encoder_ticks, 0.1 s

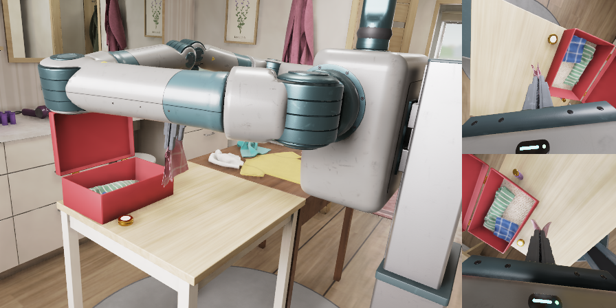R joints 88 22 -78 100 -95 96 139, 609 -36 239, 10 6 -99, -88 -46 -11, 2. L joints 89 25 -81 112 83 -94 24, 568 44 235, 18 -6 -98, 88 46 13, 3. Torso joints 720. Base. Camera -161 769 534, 55 -78 -30, -80 -59 7
3050,2297,1157,3186,969,3145,3634,2,3066,2330,1123,3325,2988,979,2317,3,720,0,0,2048

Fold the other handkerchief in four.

3050,2297,1157,3179,963,3142,3643,0,3067,2328,1122,3310,2985,982,2289,0,720,0,0,2048
